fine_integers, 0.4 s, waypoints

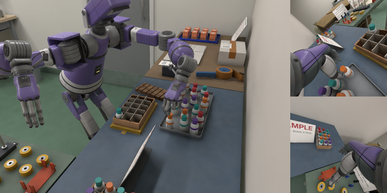R 330 -540 273, 0 -1 -100, 86 -50 0, 96, tips 15 -12 123, 21 106 124, 4 106 125, -13 107 122. L 587 -70 118, 0 0 -100, 0 100 0, 37, tips 15 -21 125, 24 -73 126, 7 -73 125, -10 -40 66. Base. Camera 1017 -839 741, -51 68 -53, 81 59 -2
33010,-53976,27347,27190,15655,-46,9600,1496,-1203,12307,2110,10564,12424,395,10632,12533,-1254,10668,12163,58739,-7034,11770,-25,-31382,38,3729,1470,-2061,12458,2404,-7317,12568,652,-7263,12542,-1013,-4048,6551,0,0,0

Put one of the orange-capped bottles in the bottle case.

33002,-53979,27355,27192,15655,-43,9600,1492,-1200,12307,2112,10562,12425,393,10631,12533,-1256,10666,12164,58725,-7001,10301,-8,-31439,-19,2703,1470,-2661,12458,2404,-6717,12568,653,-6762,12542,-1016,-4048,6561,5,-13,0
